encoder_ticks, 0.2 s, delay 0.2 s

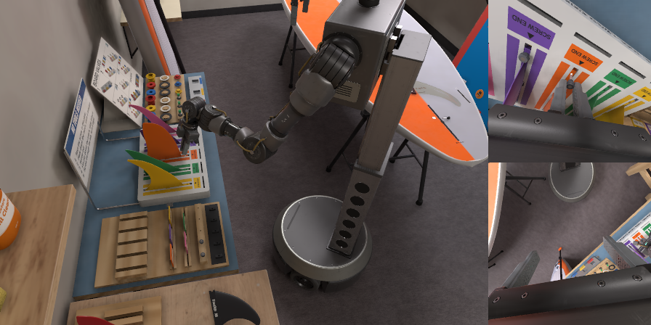R joints 139 18 -89 135 -63 43 -142, 302 -96 507, 0 0 -100, 0 100 0, 110. L joints 24 14 -15 81 7 -93 58, 594 351 62, 20 28 -94, -81 59 1, 12. Torso joints 925. Base. Camera -126 1166 1105, 32 -60 -73, -89 -46 -1
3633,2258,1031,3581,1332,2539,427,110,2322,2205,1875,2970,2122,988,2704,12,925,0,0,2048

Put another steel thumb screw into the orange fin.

3633,2258,1031,3581,1332,2539,427,110,2323,2202,1874,2946,2123,1011,2705,0,925,0,0,2048
